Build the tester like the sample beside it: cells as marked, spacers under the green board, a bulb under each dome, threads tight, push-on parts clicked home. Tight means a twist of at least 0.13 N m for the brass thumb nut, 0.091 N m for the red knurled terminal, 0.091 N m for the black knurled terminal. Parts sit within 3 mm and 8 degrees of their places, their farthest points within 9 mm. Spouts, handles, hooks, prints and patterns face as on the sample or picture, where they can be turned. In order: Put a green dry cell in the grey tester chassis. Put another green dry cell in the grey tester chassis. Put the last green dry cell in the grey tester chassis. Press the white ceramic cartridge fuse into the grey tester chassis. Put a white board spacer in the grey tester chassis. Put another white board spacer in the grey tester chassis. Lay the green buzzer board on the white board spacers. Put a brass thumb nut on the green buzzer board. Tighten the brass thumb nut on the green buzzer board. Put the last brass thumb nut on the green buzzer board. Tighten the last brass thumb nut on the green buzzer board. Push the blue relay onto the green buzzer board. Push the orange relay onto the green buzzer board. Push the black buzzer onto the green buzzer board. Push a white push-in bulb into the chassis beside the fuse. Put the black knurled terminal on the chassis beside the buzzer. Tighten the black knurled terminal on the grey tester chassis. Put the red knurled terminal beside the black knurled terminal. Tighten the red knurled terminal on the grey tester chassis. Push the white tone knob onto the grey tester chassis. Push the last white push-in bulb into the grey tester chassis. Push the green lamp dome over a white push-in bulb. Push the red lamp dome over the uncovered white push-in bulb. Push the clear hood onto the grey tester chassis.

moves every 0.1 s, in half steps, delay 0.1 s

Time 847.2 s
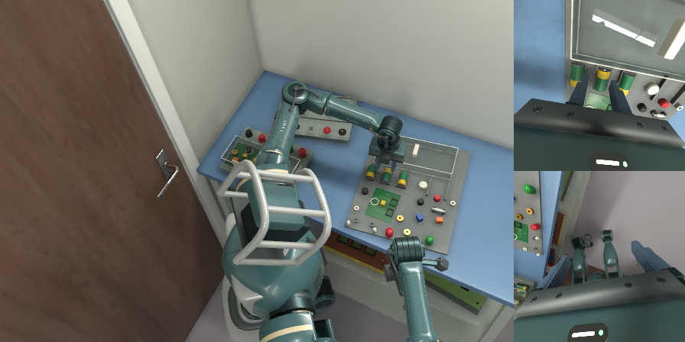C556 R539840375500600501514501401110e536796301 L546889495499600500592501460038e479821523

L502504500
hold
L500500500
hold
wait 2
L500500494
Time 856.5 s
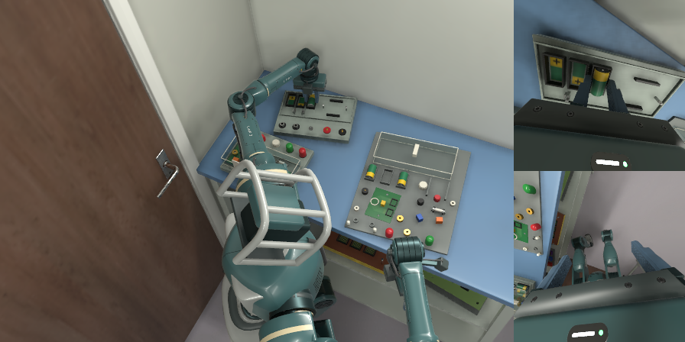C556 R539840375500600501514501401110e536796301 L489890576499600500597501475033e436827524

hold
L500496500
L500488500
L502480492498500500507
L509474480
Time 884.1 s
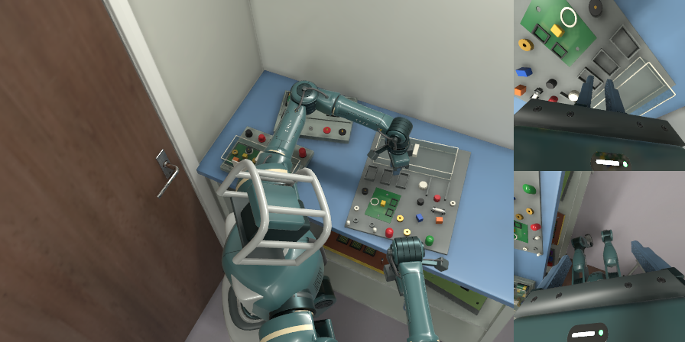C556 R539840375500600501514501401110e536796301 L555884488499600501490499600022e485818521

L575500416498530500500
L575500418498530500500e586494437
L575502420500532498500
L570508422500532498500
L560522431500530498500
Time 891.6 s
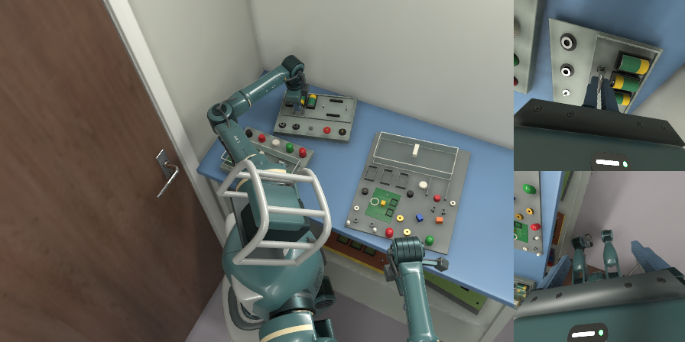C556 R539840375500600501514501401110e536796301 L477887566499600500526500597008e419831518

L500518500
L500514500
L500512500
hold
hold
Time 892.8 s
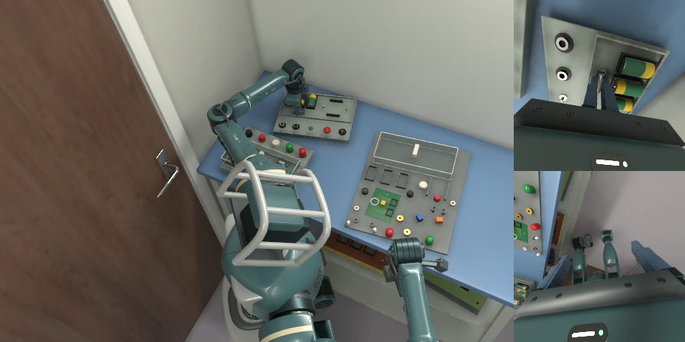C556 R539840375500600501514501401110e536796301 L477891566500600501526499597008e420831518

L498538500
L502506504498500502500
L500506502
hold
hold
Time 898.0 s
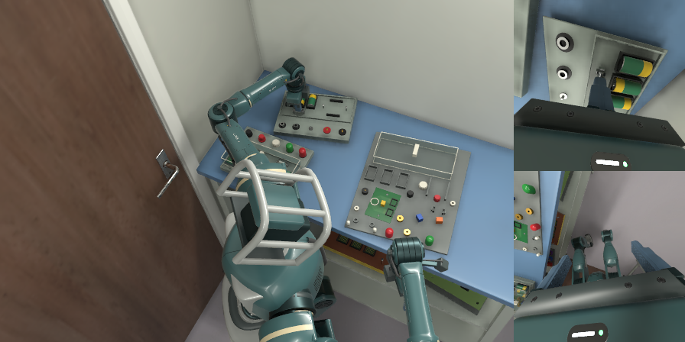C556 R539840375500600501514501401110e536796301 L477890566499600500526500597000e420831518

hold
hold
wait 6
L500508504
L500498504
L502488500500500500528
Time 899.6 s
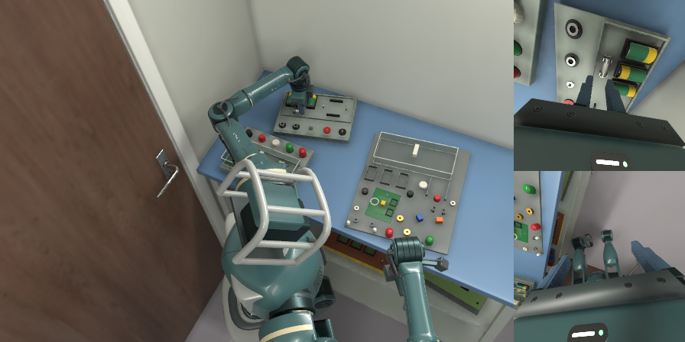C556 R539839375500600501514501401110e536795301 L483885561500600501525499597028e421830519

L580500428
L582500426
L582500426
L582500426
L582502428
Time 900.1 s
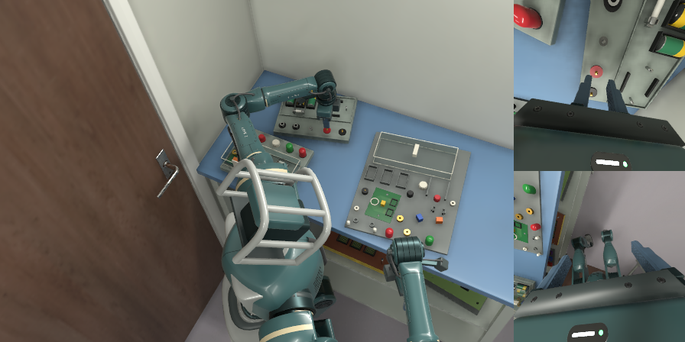C556 R539840375500600501514501401110e536795301 L504884542500600502526499597028e432827523

L582500428
L582500428
L582500426
L582500428
Re500500500 L582500428e592482497
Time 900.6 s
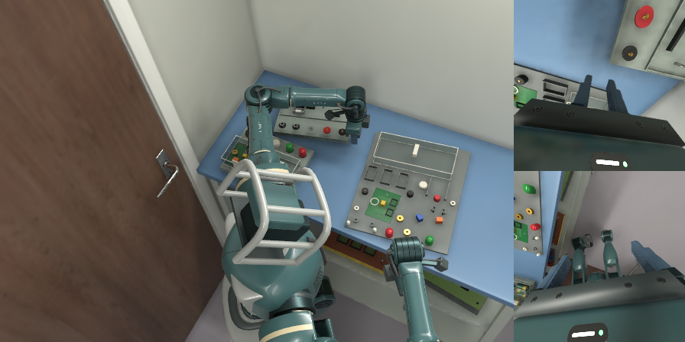C556 R539840375500600501514501401110e536795301 L526884523500600501526499597028e452824527

L582500426
L582498428
L580500428498500500500
L582500428
L582500426
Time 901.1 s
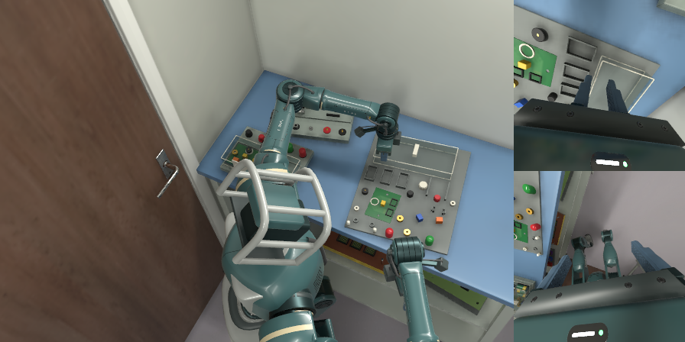C556 R539840375500600501514501401110e536795301 L549884503500600501526499597028e477820524

L580500426e595492455
L582500428e589488449
L582500428e585494443
L582500426
L580500426
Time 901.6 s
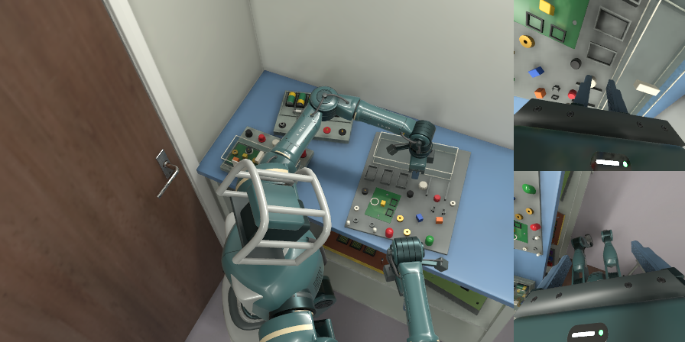C556 R539840375500600501514501401110e536796301 L571884484499600501525499597028e502818511

L580502430
L576514432
L567524440
L548534457
L529536478
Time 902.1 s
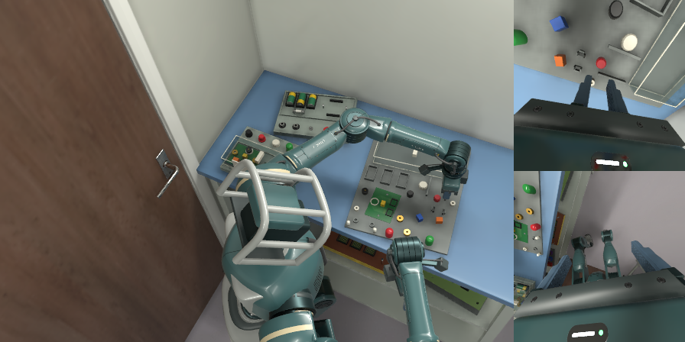C556 R539840375500600501514501401110e536796301 L591887465499600500526500597028e522821490

L512528493
L504514500
hold
hold
hold
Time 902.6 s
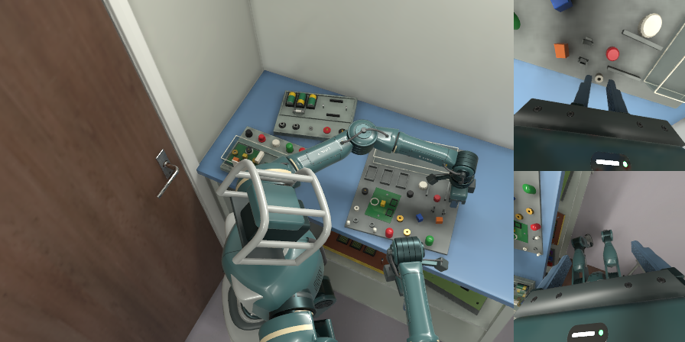C556 R539840375500600501514501401110e536796301 L595893462500600501526499597028e525825484

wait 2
L500510500
L500518498
L498524498
L500522500
hold
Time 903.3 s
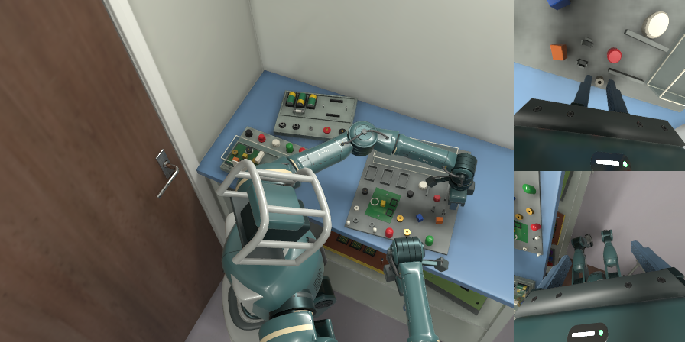C556 R539840375500600501514501401110e536796301 L595897462500600501526499597028e525827484

L500504500
hold
L500500500500500500472
hold
hold
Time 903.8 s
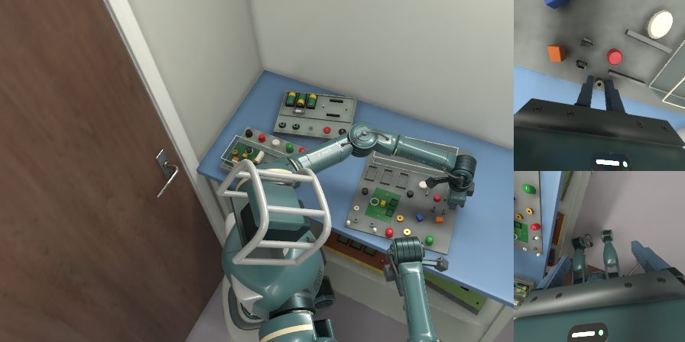C556 R539840375500600501514501401110e536796301 L595898462500600501526499597017e525827483

hold
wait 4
L500488500
L500474500
L500450502
L494432506
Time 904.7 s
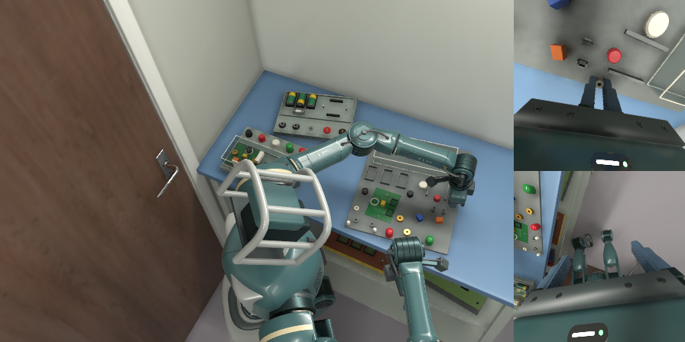C556 R539840375500600501514501401110e536796301 L595895462500600501526499597014e525826484

L481426521
L466438540
L449458559
L436478573
L427492580
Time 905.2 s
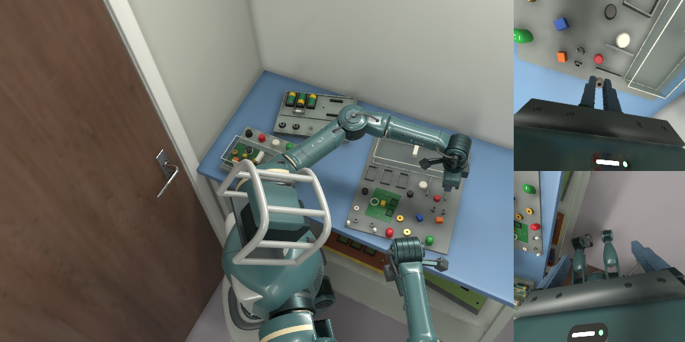C556 R539840375500600501514501401110e536796301 L588879470500600501526499597014e518818495

L427498580
L427500580
L429500582e425494556
L429500580
L429500580
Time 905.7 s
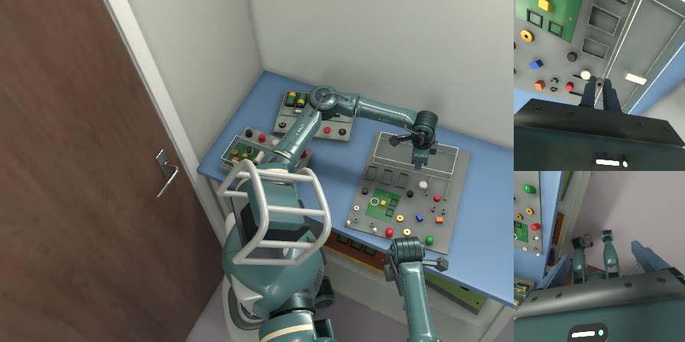C556 R539840375500600501514501401110e536796301 L569878491500600501526499597014e498816514

L427502582500500502500
L429500580
L429500580
L429500580
L427500580
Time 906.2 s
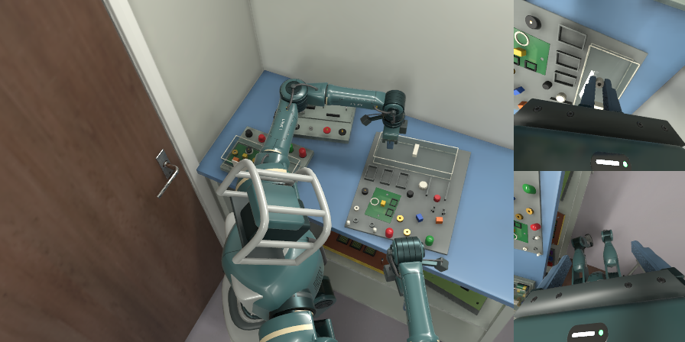C556 R539840375500600501514501401110e536796301 L550878513500600500526500597014e476819524

L429500580
L429500580
L429500580
L427500582
L427500582
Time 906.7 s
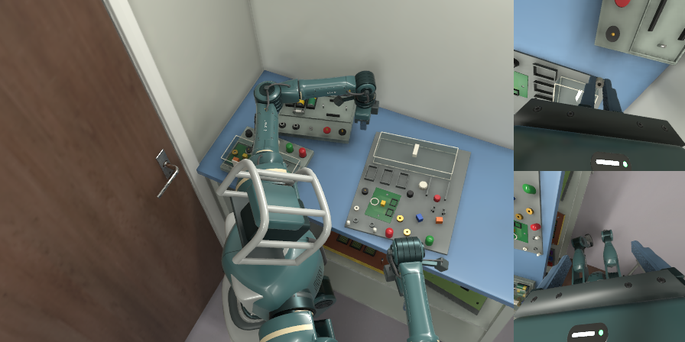C556 R539840375500600501514501401110e536796301 L530878534499600500526500597014e456822527

L429500580
L429502580
L429502580
L430504578
L438512569
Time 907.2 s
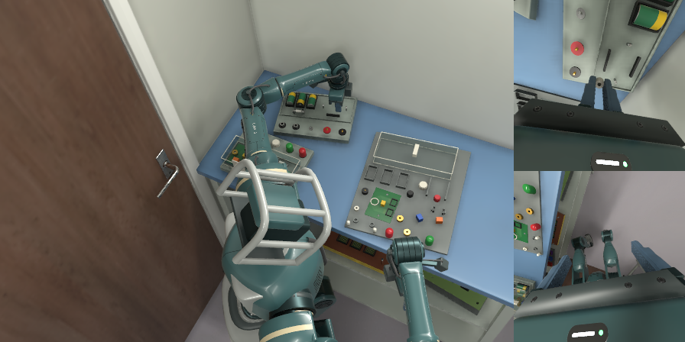C556 R539840375500600501514501401110e536796301 L511878556499600500526500597014e443825526

L449522557
Re500500500 L468526536e492510498
L485524517
L498514506
hold
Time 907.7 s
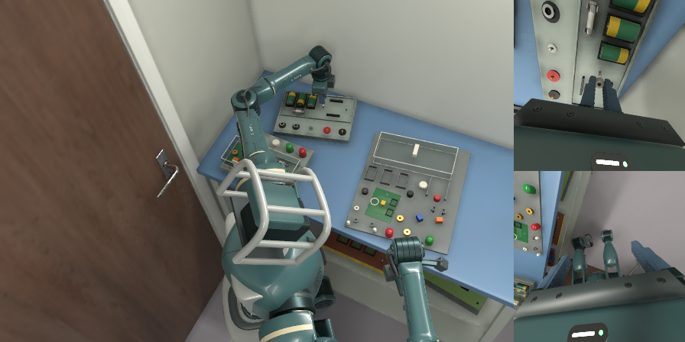C556 R539840375500600501514501401110e536796301 L500883569499600500526500597014e439826525

hold
hold
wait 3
L500508500
L500520498
L498528498
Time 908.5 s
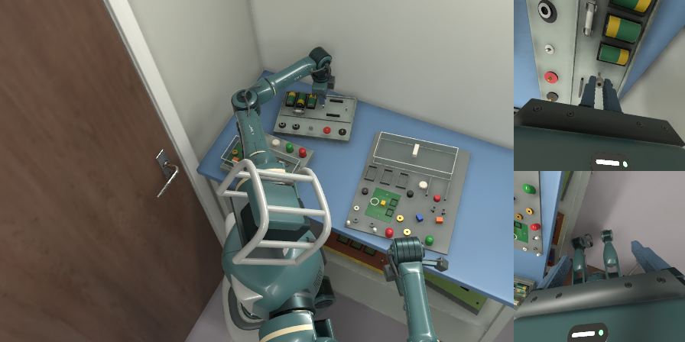C556 R539840375500600501514501401110e536795301 L499885569499600500526500597014e439826525

L500530500
L500528500
L500522500
L500518500500500498500
L500516500
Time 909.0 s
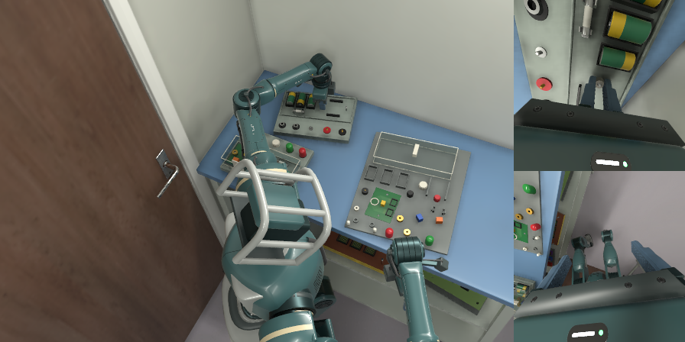C556 R539840375500600501514501401110e536795301 L499892569499600500526500597014e440826525

hold
L498504500
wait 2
L500502500
L500500500500500502510
L500500500500500500507
hold
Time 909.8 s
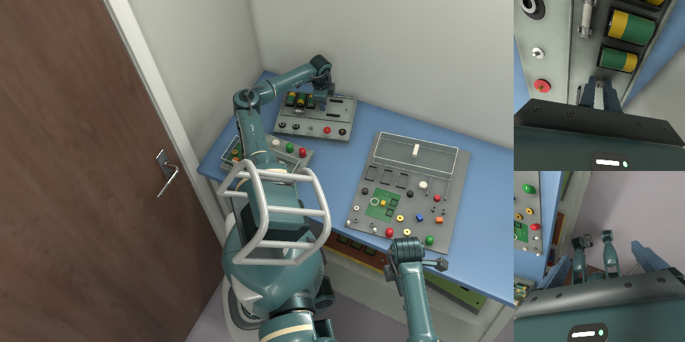C556 R539840375500600501514501401110e536796301 L499893569499600500526500597020e440826525

hold
L500496500
L500488500
L500476500500500500507
L500468496
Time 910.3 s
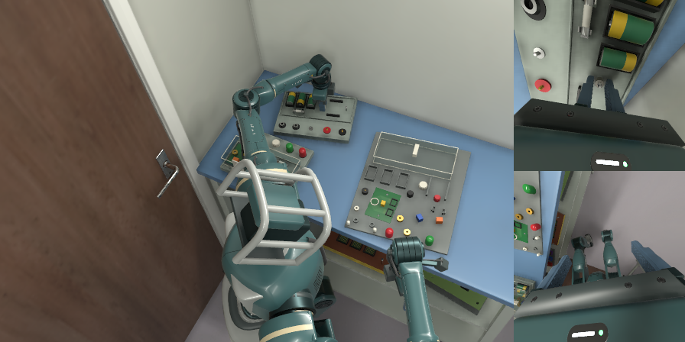C556 R539840375500600501514501401110e536796301 L499892569500600500526500597021e439826525

L503466486
L508474460500502502500
L512486435500504502500
L515494411498504500500
L520498397498506500500e478508493
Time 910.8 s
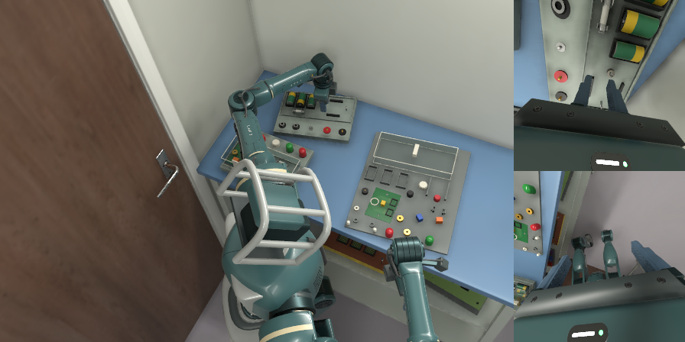C556 R539840375500600501514501401110e536795301 L501885561499600501527500596028e436826524

L520500391500508500500e486510495
L520500391500508500500e492504498
L520500391498506500500e502500500
L520500389498506500500e510500503
L522500389498508500500
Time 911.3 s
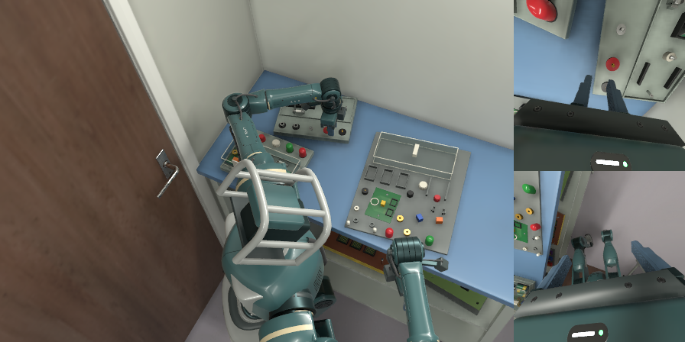C556 R539840375500600501514501401110e536796301 L506884533499600501533499594028e432828523

L520502391498508500500
L520502391498506500500
L520500391498506500500
L520500391498508500500
L522500391500508500500
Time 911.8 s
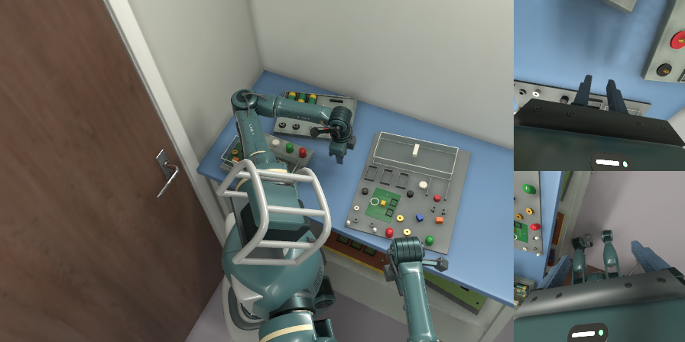C556 R539840375500600501514501401110e536796301 L512885503500600500539500592028e440826525

L522500391500508500500
Re500500498 L520502391498506500500e596480501
L518508395498506500500e605478492
L519514405500506500500e603482488
L512526431498508500500
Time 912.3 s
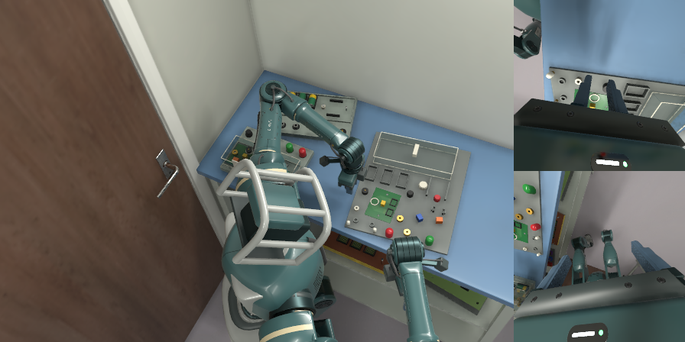C556 R539840375500600501514501401110e536795301 L517885474500600501545499589028e464821526

L508530458498508500500
L503524480
L502514494500502500500
hold
hold
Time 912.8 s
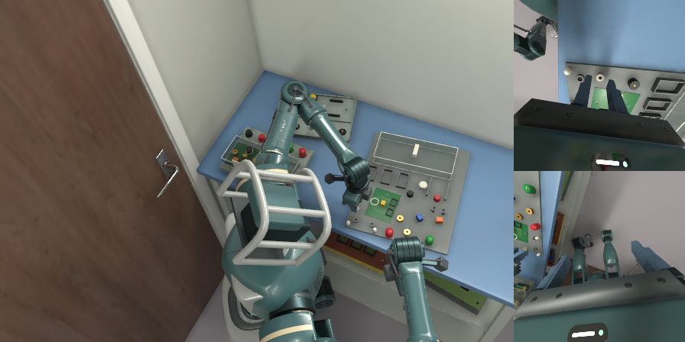C556 R539840375500600501514501401110e536796301 L519891463500600500549500587028e478821524

hold
hold
hold
L500506500
L500512500
L500520500
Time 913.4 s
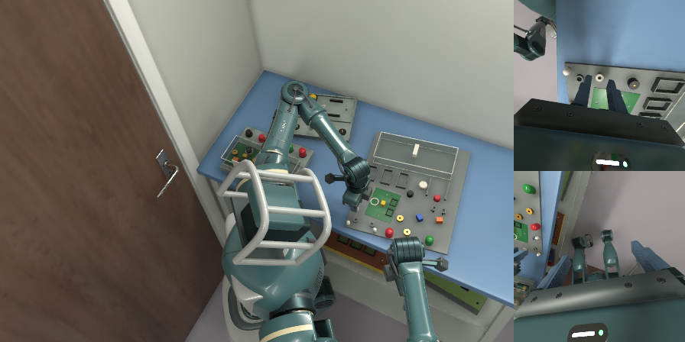C556 R539840375500600501514501401110e536796301 L519892463500600500550500587028e477821524

L500526500
L500524500
L500516502
hold
L500502500
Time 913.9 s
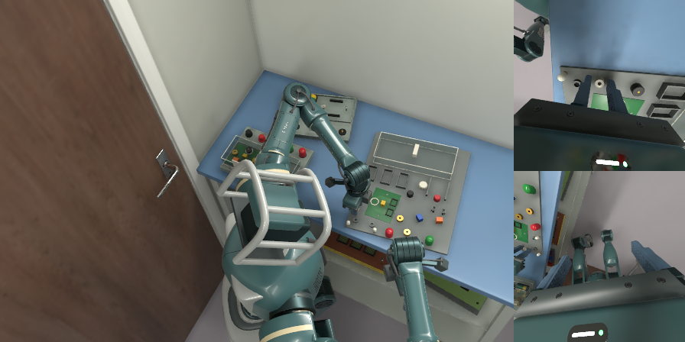C556 R539840375500600501514501401110e536796301 L519897463500600500550500587028e478823523

L500500500500500500472
hold
hold
hold
hold
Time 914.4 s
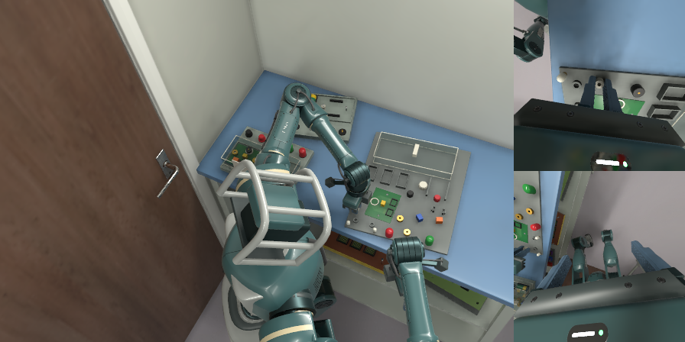C556 R539840375500600501514501401110e536796301 L519897463500600500550500587015e478823523

hold
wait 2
L500488500
L500472502
L501452514
L500442534
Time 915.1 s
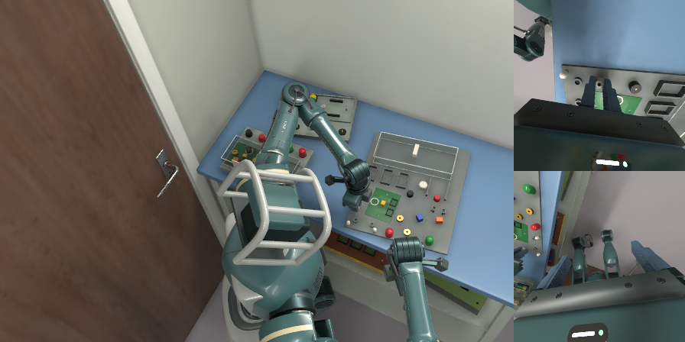C556 R539840375500600501514501401110e536796301 L519893464500600500550500587014e478822524

L500450564
L501466592
L500482608500500500500
L500494612
L500500610
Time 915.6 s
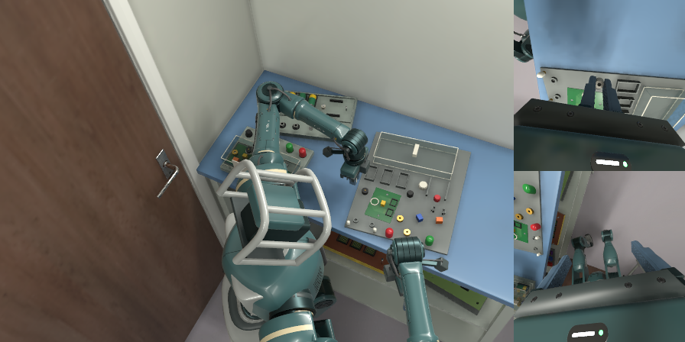C556 R539840375500600501514501401110e536796301 L519883485500600500550500587014e459823527

L502502612
L502502612
L502500614
L502500614
L500500612
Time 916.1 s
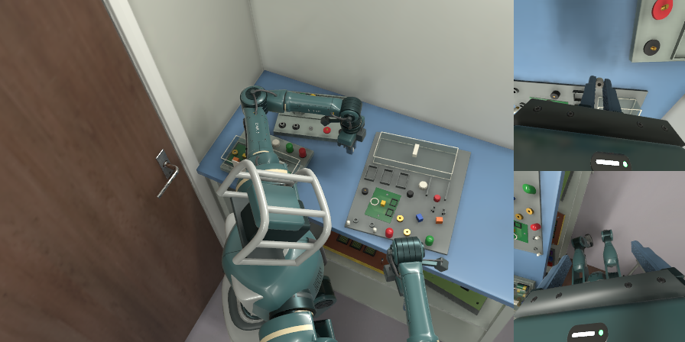C556 R539840375500600501514501401110e536796301 L520883516500600500550501587014e446825526

L502500610
L502500610
L502500612
L502500610
L502500600e534490502
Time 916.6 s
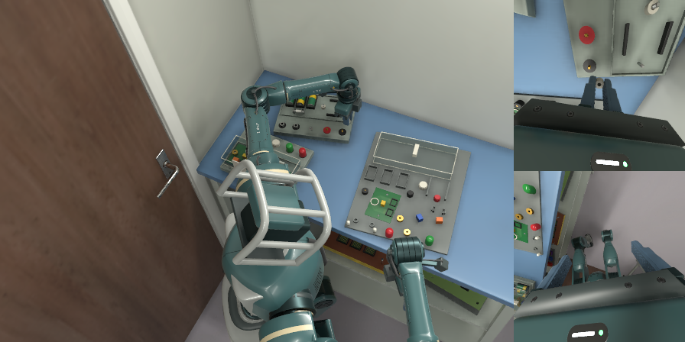C556 R539840375500600501514501401110e536796301 L520884546499600499550501587014e447825526

L503500586e536490502
L502500564e530492502
L502502538e520496501
L503500516e510498501
Le504500500
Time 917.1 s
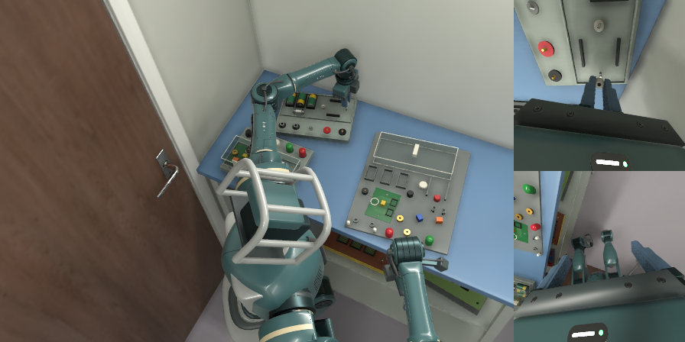C556 R539840375500600501514501401110e536795301 L520884564499600500550501587014e455823527

hold
hold
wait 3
L500510500
L500520500
L500528500
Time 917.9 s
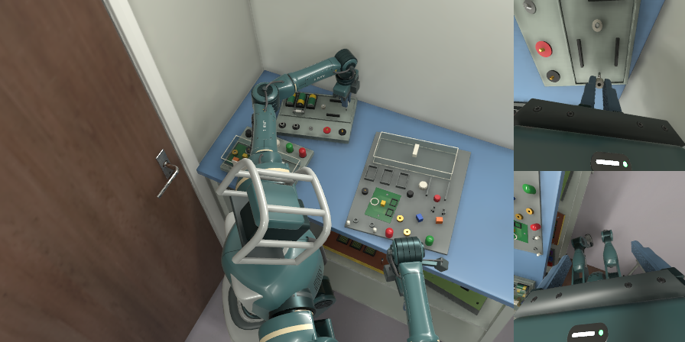C556 R539840375500600501514501401110e536795301 L520885564499600500550500587014e455823527

L500532500
L500528500
L500522500
L500524500
L500530500
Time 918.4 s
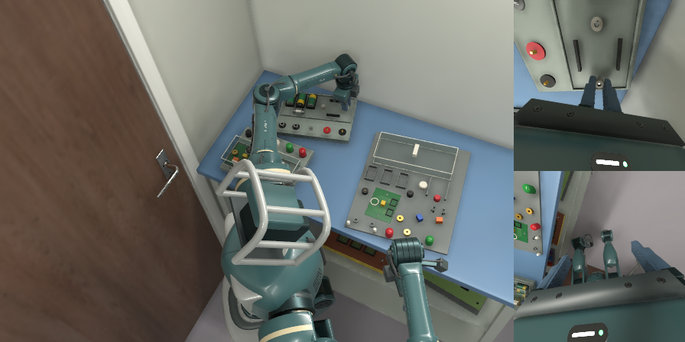C556 R539840375500600501514501401110e536795301 L520890564500600501550500587014e456824527

L500532500
hold
hold
L500524500
L500516500
L500508500
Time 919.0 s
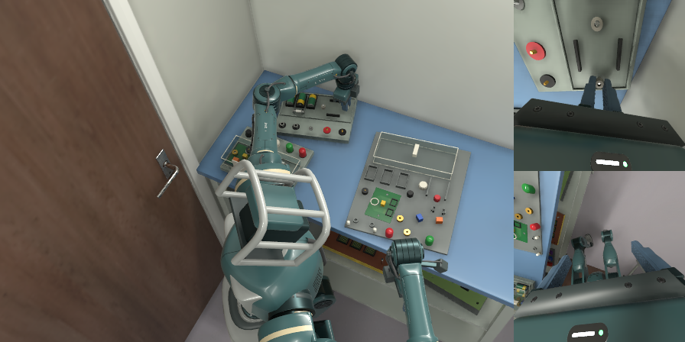C556 R539840375500600501514501401110e536795301 L520890564499600501550500587014e456824527

L500500500
hold
L500500500
L498502500
L498506500
L500512502
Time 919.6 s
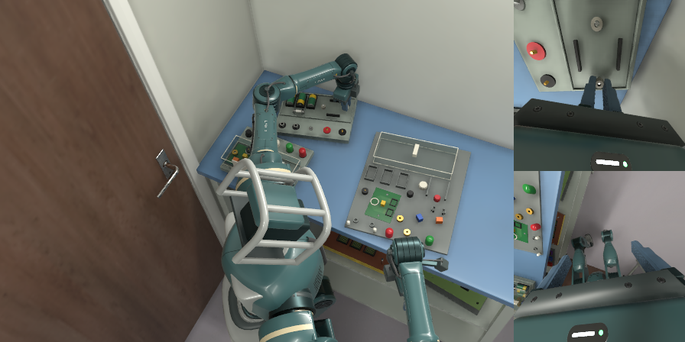C556 R539840375500600501514501401110e536795301 L520890564499600500550500587014e456824527

L500514500
L500516500
L500514500
L500508500
L500504500
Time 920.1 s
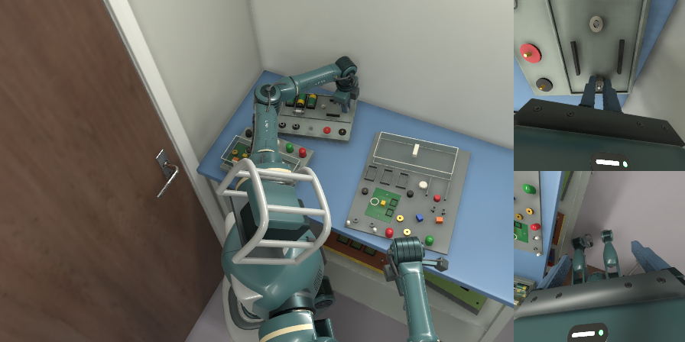C556 R539840375500600501514501401110e536795301 L520893564499600500550500587014e456824527

hold
hold
L500502500
L500500500500500500510
L500500500500500500507
hold
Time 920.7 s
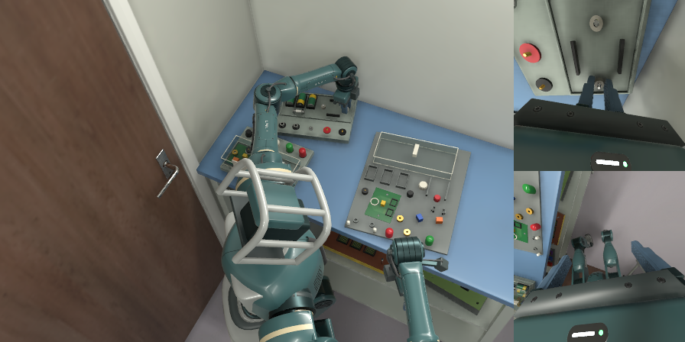C556 R539840375500600501514501401110e536795301 L520893564499600500550500587023e456824527

hold
L500498500
L500488500
L500476500500500500510
L500464492500500500504
L505458478
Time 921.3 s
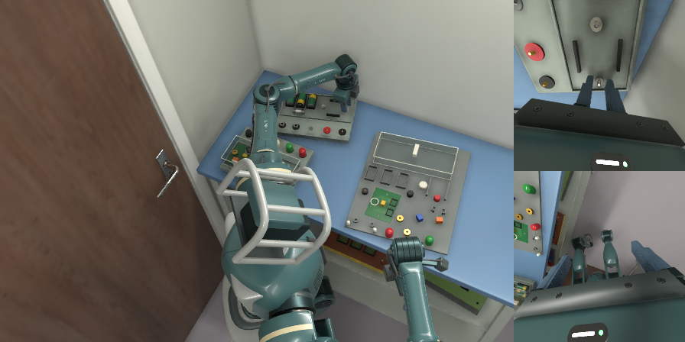C556 R539840375500600501514501401110e536795301 L520890564499600500550500587027e456824527

L511466451500504500500
L516478421500512500500
L522490401500524500500
L524496393500536500500
L522500389500544502500
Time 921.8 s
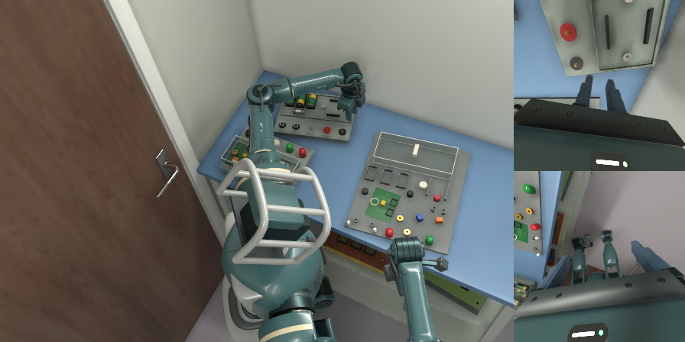C556 R539840375500600501514501401110e536795301 L524883545500600501560499580025e452823527

L522502389498548502500
L524500389498548500500
L524500389498548500500
L524502391498548500500e538494500
Re498496500 L524502391500548500500e546492499
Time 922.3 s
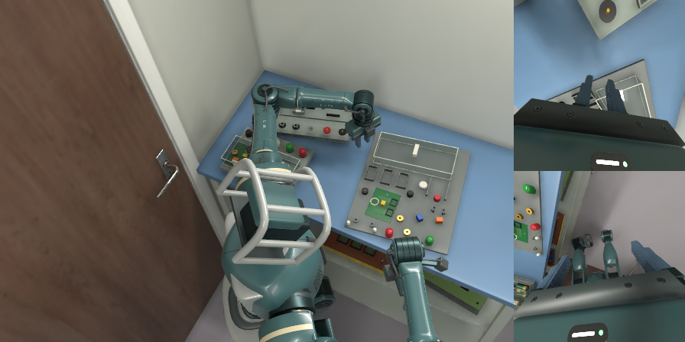C556 R539840375500600501514501401110e536795301 L530883516499600501589500546025e455823527

L524500389500550500500e556492495
L524498389498548500500
L524500389498548500500
L524502391500548500500
L524508393500548500500
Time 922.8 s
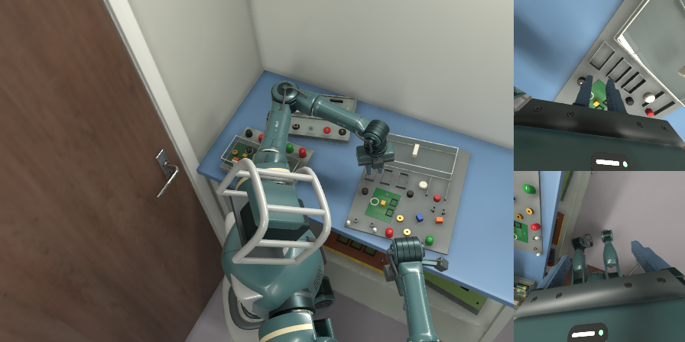C556 R539840375500600501514501401110e536795301 L537883486500600501600500502025e471822525

L521514403498548500500e576498474
L514524427498548500500e557498477
L509530454500544500500
L505522478500534500500
L502512494498522500500
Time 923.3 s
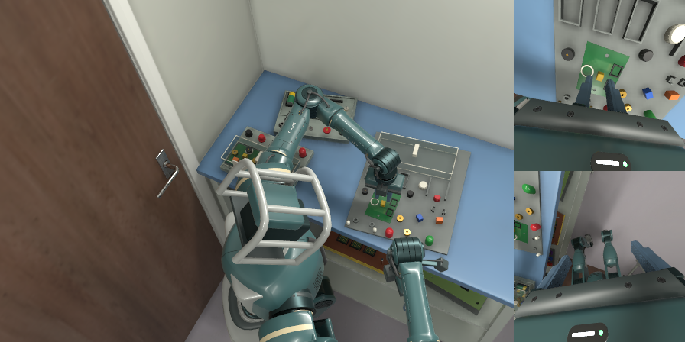C556 R539840375500600501514501401110e536795301 L541888466500600501592501460025e489822519

L500506500498510500500
hold
hold
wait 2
L500506502
L500514502500498500500
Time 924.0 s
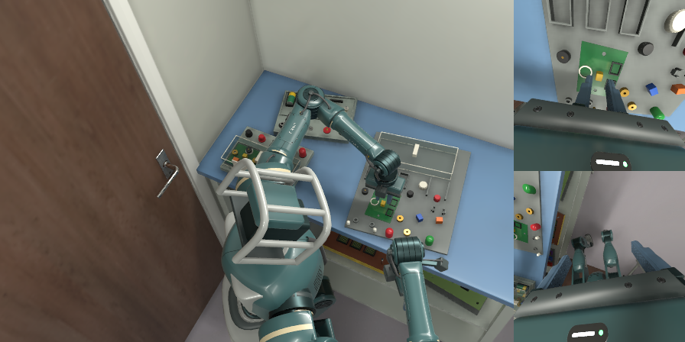C556 R539840375500600501514501401110e536795301 L541889466500600500589500454025e489823519

L500524500
L500530500
L500526500
L500516500
L500508500
